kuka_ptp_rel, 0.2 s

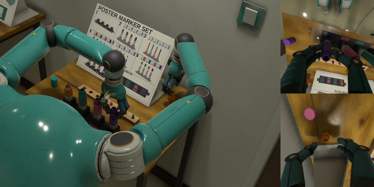R joints 109 45 -66 58 88 -90 -133, 664 -153 75, 2 7 -100, -98 17 -1, 52, tips 0 -35 145, 12 34 146, -12 34 147. L joints 117 35 -68 113 -86 95 -163, 370 -39 120, 0 -1 -100, -4 100 -1, 22, tips 0 19 145, 12 -18 147, -12 -20 146. Torso joints 357. Base. Camera -436 -502 1069, 67 30 -67, 47 -88 7

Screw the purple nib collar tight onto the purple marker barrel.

L: PTP_REL {A1 0.36, A2 0.12, A3 -0.38, A4 0.01, A5 0.18, A6 -0.38, A7 6.02}
L: GRIP(25.4)
L: SET_thumb({thumb_x 0.0, thumb_y 4.2, thumb_z 0.7})
L: SET_index({index_x 0.0, index_y -3.7, index_z 0.6})
L: SET_middle({middle_x 0.0, middle_y -3.7, middle_z 0.6})
